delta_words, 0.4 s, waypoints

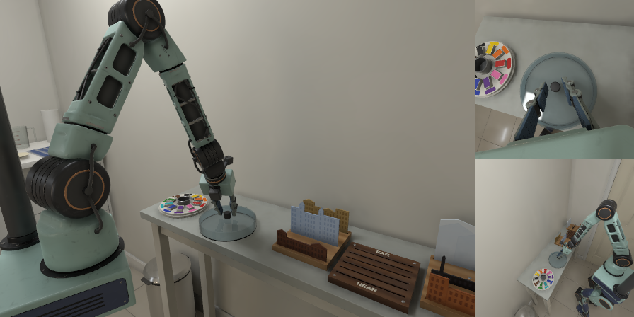R -57 439 893, 11 85 51, 98 -1 -21, 36. Base. Camera 504, -1 28 96, 100 4 0

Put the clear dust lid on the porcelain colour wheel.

R down 3 tipnear 1 B500500500
